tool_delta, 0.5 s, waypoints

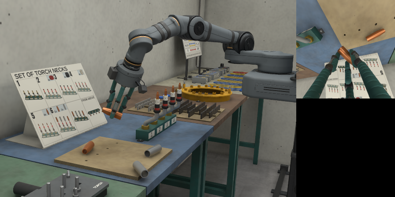R -118 354 1427, -32 90 28, -8 27 -96, 38. Base. Camera 475, 1 21 98, 100 -3 0

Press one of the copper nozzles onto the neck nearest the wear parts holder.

R533450424537458538491 B500500500
